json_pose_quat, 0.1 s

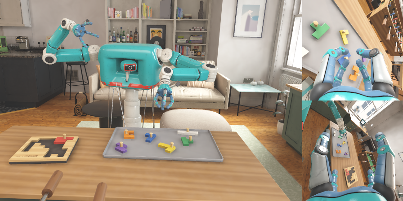R 309 -156 517, 33 90 -30, 94 -32 9, 126, tips 0 -73 123, 72 0 123, 0 72 123, -72 0 123. L 495 381 176, 75 16 -64, 59 28 76, 30, tips 0 22 123, 22 0 123, 0 -21 123, -21 0 123. Base. Camera 1624 677 533, -92 -29 -27, -31 95 2
{"right": {"position": [0.309, -0.156, 0.517], "rotation": [0.318, -0.639, -0.490, -0.501], "gripper": 0.126, "thumb": [0.000, -0.073, 0.123], "index": [0.072, 0.000, 0.123], "middle": [0.000, 0.072, 0.123], "ring": [-0.072, 0.000, 0.123]}, "left": {"position": [0.495, 0.381, 0.176], "rotation": [0.289, 0.515, 0.746, 0.308], "gripper": 0.030, "thumb": [0.000, 0.022, 0.123], "index": [0.022, 0.000, 0.123], "middle": [0.000, -0.021, 0.123], "ring": [-0.021, 0.000, 0.123]}, "base": [0.000, 0.000, 0.000]}

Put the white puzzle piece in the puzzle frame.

{"right": {"position": [0.309, -0.159, 0.517], "rotation": [0.318, -0.638, -0.490, -0.502]}, "left": {"position": [0.494, 0.378, 0.177], "rotation": [0.290, 0.515, 0.745, 0.309]}, "base": [-0.021, -0.007, 0.107]}
